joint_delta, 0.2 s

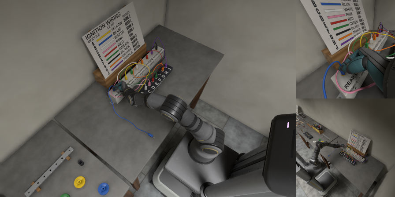R joints -19 43 -21 98 39 -20 55, 672 -14 969, 76 33 -56, 39 -92 -2, 0, tips 15 31 106, 14 44 106, 5 38 53. Torso joints 579. Base. Camera 136 379 1873, 31 -43 -85, -81 -59 1

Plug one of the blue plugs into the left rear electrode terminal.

R485499483496525526480500t500521492i504483493m500500500 T499 B500500500
